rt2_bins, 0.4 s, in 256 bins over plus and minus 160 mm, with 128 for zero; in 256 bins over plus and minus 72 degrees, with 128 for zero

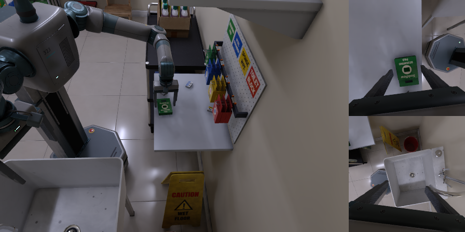R 387 -463 406, 0 0 -100, 0 -100 0, 128. L 574 156 47, 0 1 -100, -90 -43 0, 97. Base. Camera 803 -638 974, -13 61 -78, 96 28 7

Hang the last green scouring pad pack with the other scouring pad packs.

0 128 128 128 128 128 128 0 127 128 113 128 128 128 62 128 128 128
